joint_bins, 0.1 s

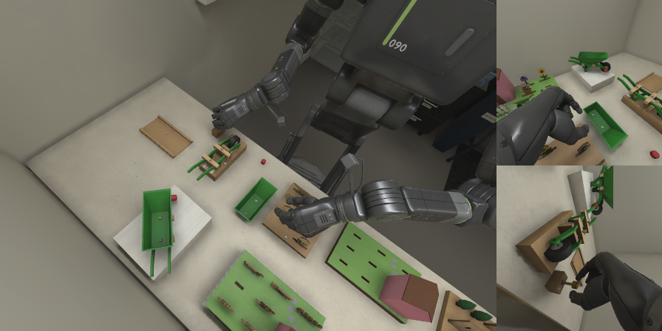R joints -36 12 1 131 -36 -68 10, 224 -387 851, -10 -64 -76, 99 -16 0, 13, tips 15 26 124, 15 63 126, 7 44 74, -10 40 66, -21 39 60. L joints 35 21 -58 100 42 -52 47, 405 -79 910, -23 -51 -83, -91 41 0, 13, tips 15 -27 124, 16 -67 126, 6 -43 75, -10 -40 66, -21 -39 60. Torso joints 393. Base. Camera 649 -136 1457, -47 -13 -87, -48 87 13

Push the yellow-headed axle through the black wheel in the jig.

128 128 128 128 128 128 128 14 129 129 128 129 127 128 128 128 128 128 128 128 128 128 128 128 128 128 128 128 128 128 36 128 128 128 128 128 128 128 128 128 128 128 128 128 128 128 128 128 128 128
